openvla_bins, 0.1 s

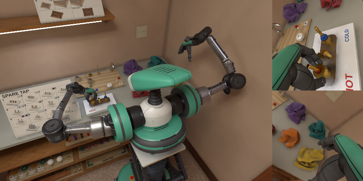R 335 -238 1088, 0 75 66, -39 -60 70, 96, tips 15 -12 123, 21 106 124, 4 106 125, -13 107 122, -28 104 102. L -334 74 1194, 0 76 65, -59 53 -61, 28, tips 15 -26 124, 25 -69 126, 6 -69 125, -10 -42 56, -22 -42 51. Base. Camera 920, 0 -75 -66

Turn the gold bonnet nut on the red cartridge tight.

128 128 128 128 128 128 255 128 128 128 128 128 128 128 128 128 128 128 128 128 128 128 128 128 129 127 112 116 76 128 128 128 128 127 128 129 127 128 128 128 128 128 128 128 128 128 128
